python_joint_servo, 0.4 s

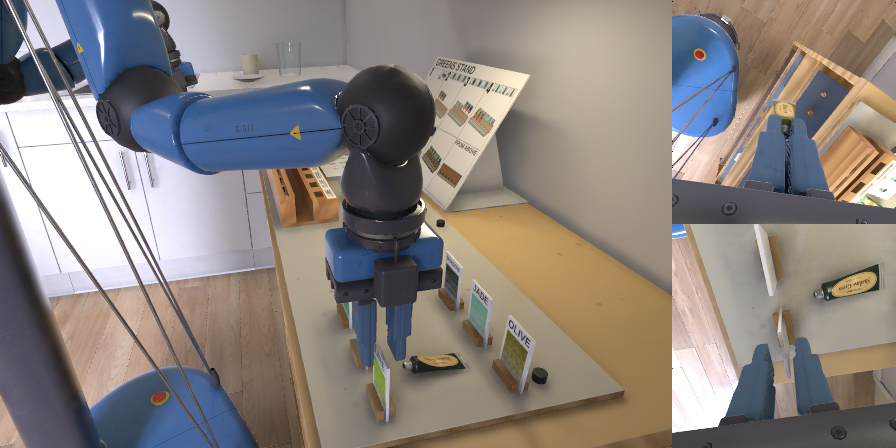R joints 69 8 93 0 -101 43, 222 -594 89, 0 1 -100, 93 -38 0, 21. L joints 10 -24 136 4 -103 -99, 308 241 161, 17 -4 -99, 99 0 17, 8. Torso joints 778. Base. Camera -3 -861 387, 50 75 -43, 83 -56 -3
right.servo_j([1.213, 0.138, 1.625, 0.003, -1.768, 0.746])
right.gripper.move(0.021)
left.servo_j([0.175, -0.420, 2.377, 0.067, -1.797, -1.730])
left.gripper.move(0.008)
torso.move(0.778)
base.move(0.000, 0.000, 0.000)

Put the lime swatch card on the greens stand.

right.servo_j([1.212, 0.136, 1.574, 0.003, -1.714, 0.746])
left.gripper.move(0.000)
